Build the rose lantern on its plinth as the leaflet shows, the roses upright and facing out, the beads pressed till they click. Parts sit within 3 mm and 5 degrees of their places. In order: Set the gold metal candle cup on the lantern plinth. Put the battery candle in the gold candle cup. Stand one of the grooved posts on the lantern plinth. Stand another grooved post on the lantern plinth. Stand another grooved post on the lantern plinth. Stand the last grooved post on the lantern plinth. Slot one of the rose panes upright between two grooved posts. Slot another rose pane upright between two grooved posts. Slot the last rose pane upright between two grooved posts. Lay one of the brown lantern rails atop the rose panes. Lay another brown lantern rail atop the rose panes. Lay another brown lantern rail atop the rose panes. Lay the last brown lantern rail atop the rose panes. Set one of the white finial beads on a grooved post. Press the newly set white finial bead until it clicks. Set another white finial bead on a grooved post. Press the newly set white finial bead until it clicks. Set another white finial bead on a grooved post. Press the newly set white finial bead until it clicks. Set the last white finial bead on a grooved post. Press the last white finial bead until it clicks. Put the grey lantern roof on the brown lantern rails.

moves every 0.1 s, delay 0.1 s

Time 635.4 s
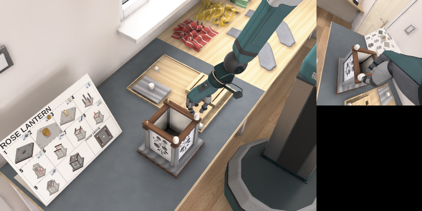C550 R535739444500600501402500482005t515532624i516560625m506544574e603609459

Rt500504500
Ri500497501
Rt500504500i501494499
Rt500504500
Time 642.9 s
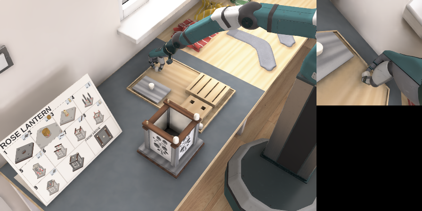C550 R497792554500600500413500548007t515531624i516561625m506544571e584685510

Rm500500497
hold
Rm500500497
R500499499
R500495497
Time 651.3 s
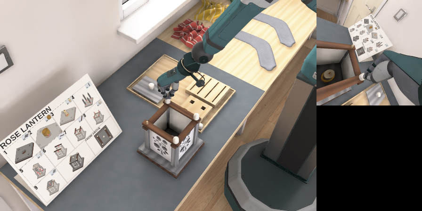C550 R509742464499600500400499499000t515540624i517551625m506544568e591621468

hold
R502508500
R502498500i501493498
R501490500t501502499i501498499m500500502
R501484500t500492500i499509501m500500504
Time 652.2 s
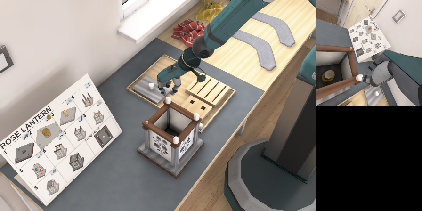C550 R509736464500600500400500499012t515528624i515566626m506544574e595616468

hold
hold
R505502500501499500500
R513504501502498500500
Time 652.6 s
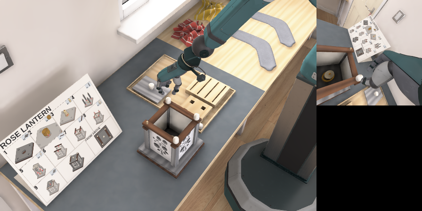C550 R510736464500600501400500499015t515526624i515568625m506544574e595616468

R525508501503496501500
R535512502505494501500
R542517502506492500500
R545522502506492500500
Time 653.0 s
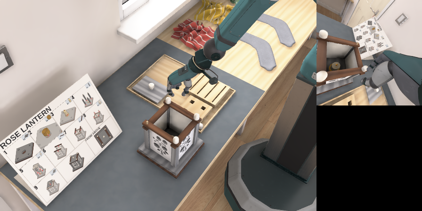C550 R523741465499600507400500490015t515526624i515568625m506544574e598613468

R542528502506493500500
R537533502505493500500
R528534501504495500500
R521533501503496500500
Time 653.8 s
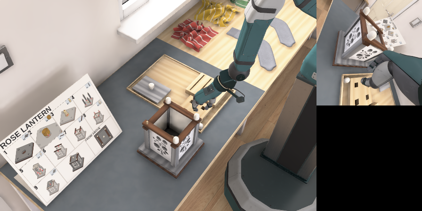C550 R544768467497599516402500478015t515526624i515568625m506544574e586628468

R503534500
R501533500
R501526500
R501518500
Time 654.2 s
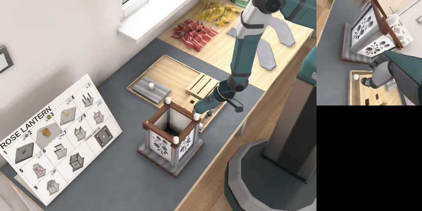C550 R545781467497599517403500478015t515526624i515568625m506544574e579640468

hold
R500503500
hold
hold
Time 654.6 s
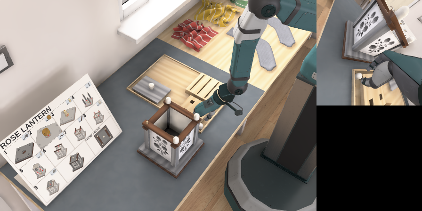C550 R545783467497599517403500478015t515526624i515568625m506544574e578643468

R500502499501499501500
R500505499
R500511500
R500515500
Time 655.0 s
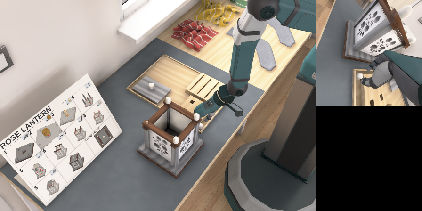C550 R545785467495598517403500477015t515526624i515568625m506544574e578645468

R500516500
R500513499t500505500i500496500
R500510500
R501508500t500505500i500496500
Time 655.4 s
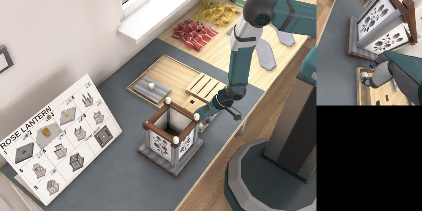C550 R545791467496598517403500477010t515529624i515565625m506544574e576651468

R500504500t500504500i500496500
Rt500504500i500496500
Rt500501500i500499500
Rt501505498i501495498m500500499
Rt501510497i501491497m500500497
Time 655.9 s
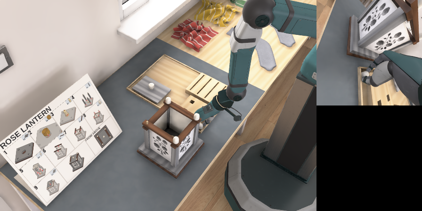C550 R545791467496598517403500477008t515531625i515563626m506544574e576651468

Rt501511497i501490497
Rm500500497
Rt501512497m500500497
Rm500500497
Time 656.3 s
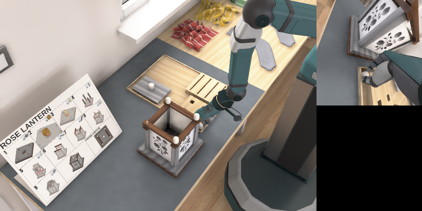C550 R545791467496598517403500477006t515531624i515561625m506544570e576651468

Rm500500497
R499502500
R499497500m500500497
R499489500
R500474499t501509498i501493498m500500497
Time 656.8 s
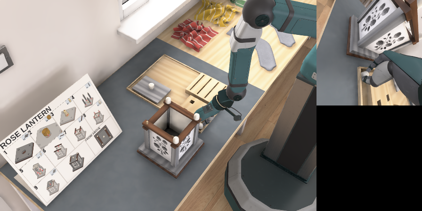C550 R545790467496598517403500477006t515532624i515562625m506544566e576649468

R501461499t501505499i501496499m500500497
R500452500m500500499
R498448500i501495499
R495447498500499500500t501507498i501494498
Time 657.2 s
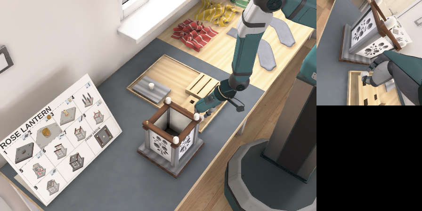C550 R544771467495598517403499477007t515532624i516562625m507544564e584631468

R490448495t501508498i501492498m500501499
R483451491500498499500t501509497
R475455487500497499500t501510497i501491497
R467463483500496499500t501506498i501494498
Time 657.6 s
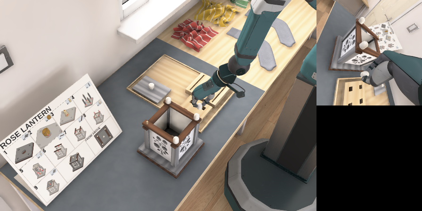C550 R538750463495598517404500474006t515533624i516562625m507545563e596615466

R461470480500496500500t500503499i500496499m500500501
R456479477500496500500m500499502
R454486476500496500500
R453491475500496500500m500499502
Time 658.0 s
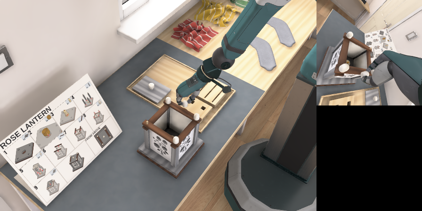C550 R521741454495598517405500468007t515532624i515563625m507544565e597614463

R452493475500496500500t501505499i501495499
R453495475500496500500t501506498i501494498
R454497475500497501500t501507498i501492498m500501499
R460499478499497501500t500508498m500501498
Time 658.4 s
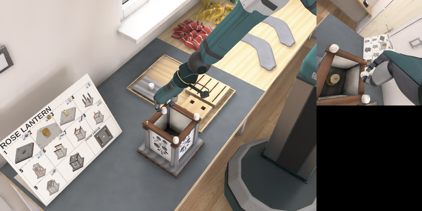C550 R501738444494598517407501463006t515532624i515562625m507544566e590623458

R467501481t500509498i501491498
R477504488500499501500i502490497m500501498
R486506493500499501500t501510498
R494504496t501508498i501491498
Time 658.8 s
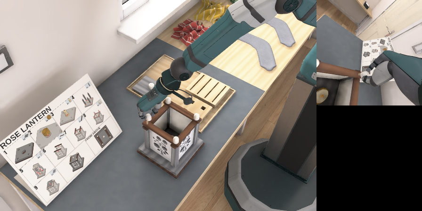C550 R490740438494598516408501461006t515532624i516562625m507545563e585631456

Rt501506499i500495499
Rt501504499i500496499m500499502
Rm500499503
hold
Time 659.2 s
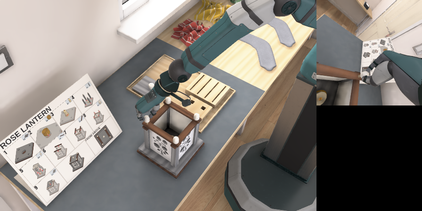C550 R490740438493598516408500461007t515532624i515562626m507544564e585631456

R501501500500500501500m500500502
R501502500500500502500
R501503500
R501504500500500501500
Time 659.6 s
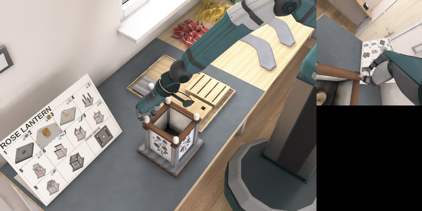C550 R490741438492598516408499461007t515532624i515562626m507544566e585631456

R501506500
R501507500
R500507500
R500506500
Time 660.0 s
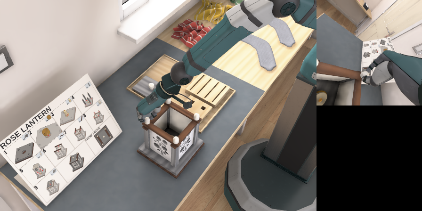C550 R490744438491598516408498461007t515532624i515562626m507544566e584633456

R500504500
hold
hold
Rt500502499i501498499
Rt501500500i500499500
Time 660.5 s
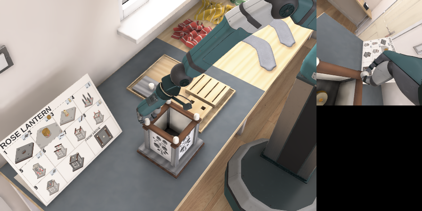C550 R490744438491598516408498461007t515532624i515562626m507544566e584633455

Rt500498500i500502500
Rt500496500i499504500
Rt500492500i500508500m500500502
Ri500506500m500498504
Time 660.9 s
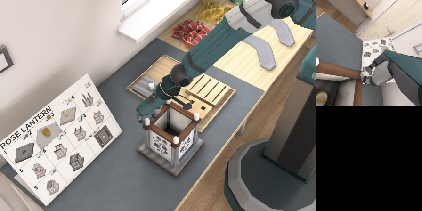C550 R490745438491598516408498461011t515529624i515565625m507544566e584633455

Rt500496500i500503500
Rm500499504
Rm499501504
Rm500500502
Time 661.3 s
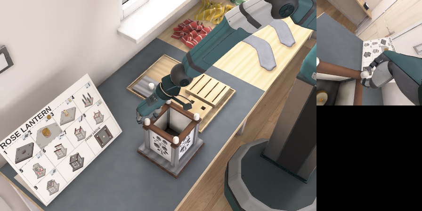C550 R490745438491598516408498461018t515524624i515570626m507542571e584633455

Rm500501502
hold
hold
R500495500
R500491500499501500500
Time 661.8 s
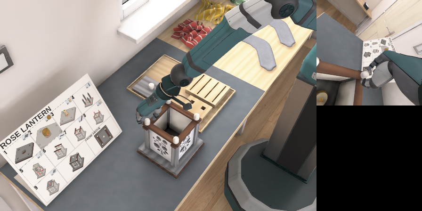C550 R490744438491598516408498461019t515523624i515570626m507544574e584633456

R500491500498503499500
R499494501496505498500
R498494501495508497500
R498494501494508497500t500505500i500494500
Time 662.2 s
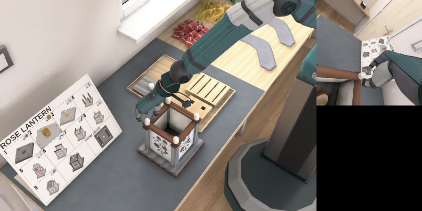C550 R490741438495599512405499467019t515523624i515570626m507544574e585631456

R499494501495507498500
R499496501497505499500t500505500i500494500
Rt500504500i500495500
Rt500504500
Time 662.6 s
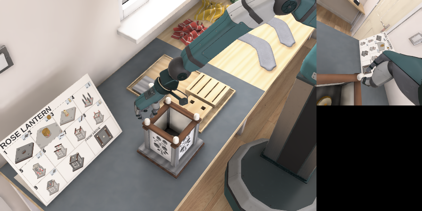C550 R490739438497600507403499474010t515529624i515563626m507544574e585631456

Rt499500500
Rt500504499i501494499
Rt500504500i501494500
hold
Rt500503500i500496500
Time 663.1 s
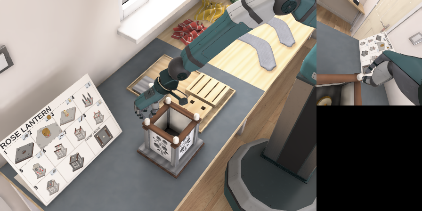C550 R490739438497600507403499474002t515533624i516557626m507544574e585631456

Rt500504500i501494500
Rt500504500
Rt500504500
Rt500504500
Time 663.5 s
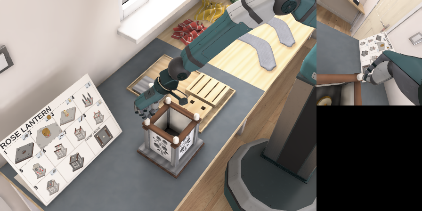C550 R490739438497600507403499474000t515537624i517552626m507544574e585631456

R500501500t500505500i500499500
R500504500t500503500
R500508500t500506498i501493498m500500499
R500510500t500504498i500494498m500500497
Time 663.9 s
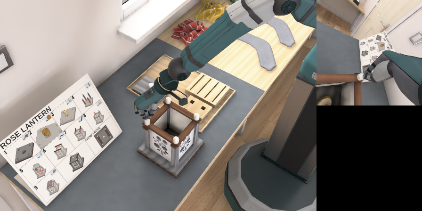C550 R490740438497600507403499474000t515540625i517552626m507544574e585632456

R500511500
R501512500500500499500t501509497i501492497m500500497
R501515500t501509497m500500497
R501518500t501508498m500500497
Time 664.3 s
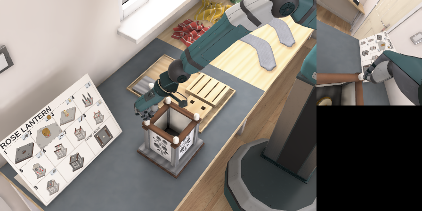C550 R489742438497600507403499474000t514539624i517549625m507544570e584633456

R502519500
hold
hold
R501508500
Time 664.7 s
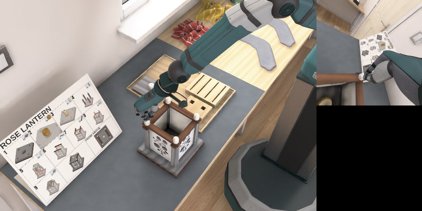C550 R489742438497600507403499474000t514539624i517549625m507544568e584634456

R502497500i501494498
R501489500t501503499i500500499m500500502
R501484500t501494499i498513502m500500504
R501485500t501488500i498519502m500500506
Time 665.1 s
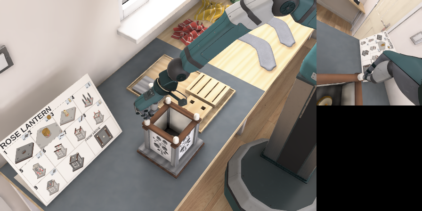C550 R490739438498600507403500474000t515537625i517550625m507544570e585630456

R500490500i498518501
R499496500t500492500i499512499
Ri500505499
hold
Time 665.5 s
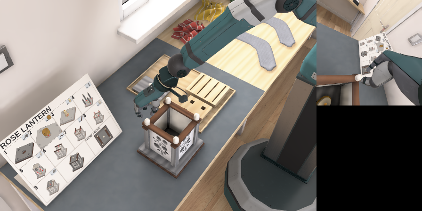C550 R490736438498600507403500474015t515526624i515568626m507544574e586629457

hold
R500503506499502500500t500496500i500504499
R501506513499504500500t500494500i500506499
R501512525498507500500t500495500i500505500
R501517536497510500500
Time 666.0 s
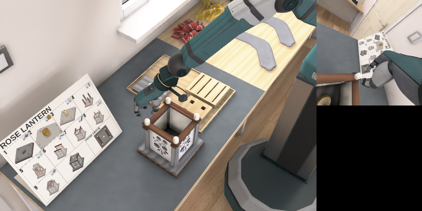C550 R490738441498600506402500478021t515522624i515572625m507544574e585630459

R502522545496513500500
R501524550496514500500
R501524551496514500500
R502524552496514500500
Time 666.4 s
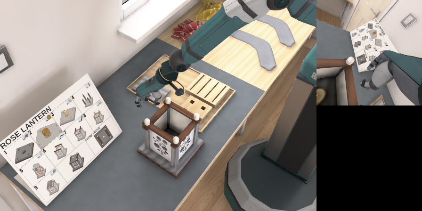C550 R490747460499600500400499497023t515520624i515574626m507544574e582634467

R502523552496514501500
R502524552496514501500
R502524552496514501500
R502524552496514501500
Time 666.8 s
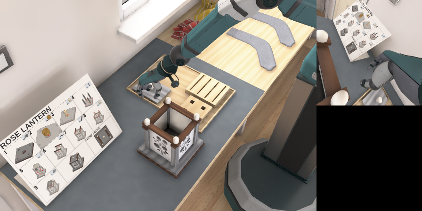C550 R490757480498600494401499517023t515520624i515574626m507544574e580641477

R502524552496514501500
R503525552496514501500
R503525551496514502500
R503524549496513502500
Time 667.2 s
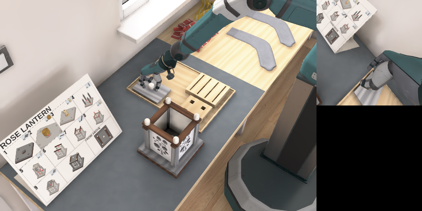C550 R491767501495599489407500537023t515520624i515574626m507544574e578651488

R502522544497512502500
R502520537498509501500
R502517526499506501500
R502512515499504501500
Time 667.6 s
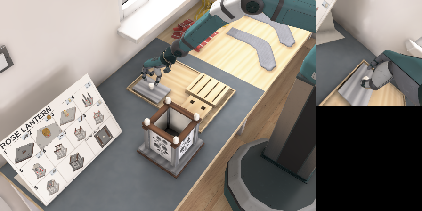C550 R491776518492599486414500551023t515520624i515574626m507544574e578660495

R501506507
R501502503
hold
hold
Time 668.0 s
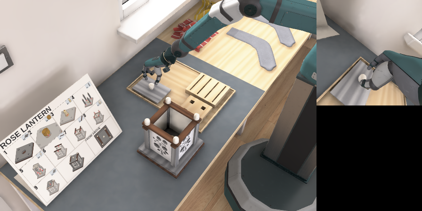C550 R491778520491598485415500553023t515520624i515574626m507544574e578662496

R500504500
R500509500
R500515500
R500518500t500505500i500495500
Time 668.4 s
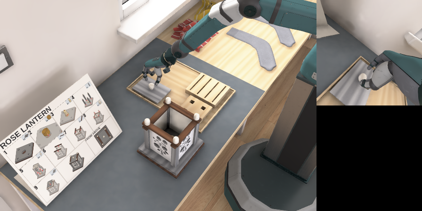C550 R491781520491598485415500553023t515520624i515574626m507544574e578665496

R500516500
R500511500t500505500i500494500
R500506500t500504500i500494500
Rt500504500i500494500
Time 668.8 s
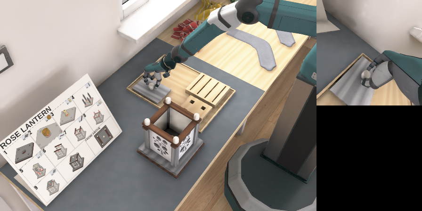C550 R491787520491599485415500553015t515525624i516568626m507544574e578670497

Ri500494500
Rt500500499i500498499
Rt500504499i500494498m500500499
Rt501509498i501490497m500500497
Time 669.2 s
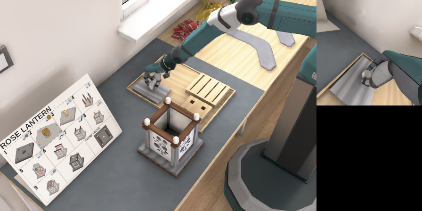C550 R491787520491598485415500553012t515526624i515564625m507544574e578670497

Rt501512497i502489497
Rm500500497
Rt501512497i502489497m500500497
Rm500500497
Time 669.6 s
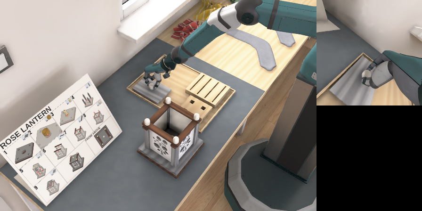C550 R491787520491598485415500553011t515528624i516563625m507544570e578670497

R501498500m500500497
R502493500
R506486500t501511498i501490497m500500497
R516476500500501500500
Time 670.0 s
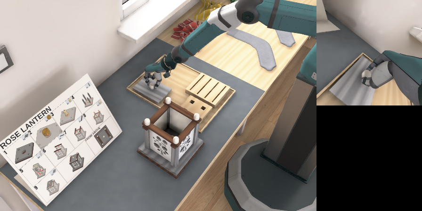C550 R492784520491599486415500553011t515528624i516563625m507544567e578666497

R527468499m500500497
R536462499500502500500
R541461498500503500500t501510497m500501498
R543462498499503499500m500501498
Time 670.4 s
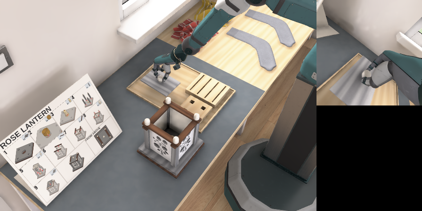C550 R506770520489598486417499556011t515528624i515563625m507544564e583645497

R544462498500503499500
R545463499500503499500
R545463499500503499500
R544463498500503499500
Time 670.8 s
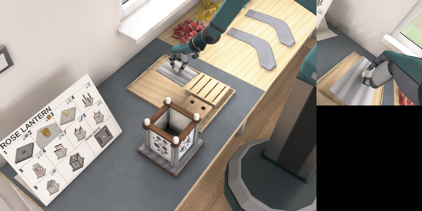C550 R524754520489598486419499559011t515528624i515563625m507545562e593626497

R544463498499503499500
R545463498499504499500
R545464499499504499500
R542466499500504499500
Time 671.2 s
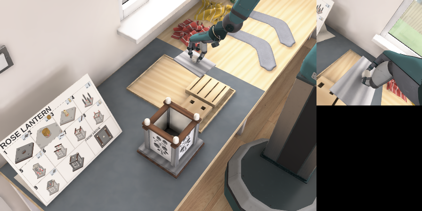C550 R543739519488598487423499564011t515528624i515563625m507545562e608609494

R537469499500504499500
R528477500
R518485500500502499500
R509493501
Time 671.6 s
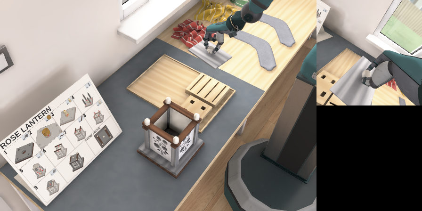C550 R555729519488598487426499567011t515528624i515563625m507545562e620600490

hold
hold
hold
B503500501
B512500505
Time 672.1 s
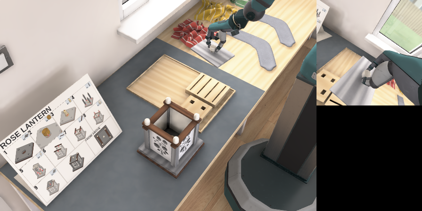C550 R556729519488598487426500567011t515528624i515563625m507545562e621599489

B524500510
B537500515
B548501519
B557501522
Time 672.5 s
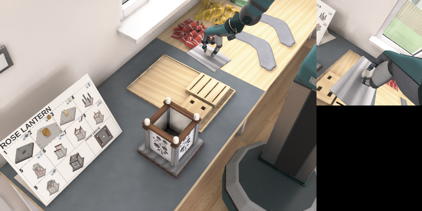C550 R548729507489598487424500565011t515528624i515563625m507545562e612599476

R499500498 B562501524
B566502525
B567502526
B564501523
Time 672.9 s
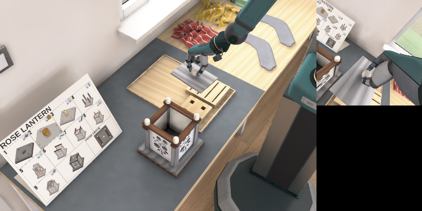C550 R530729476490598486419500559011t515528624i515563625m507545562e596599450

B558501521
B550501520
R501499501 B540501516
B528500510
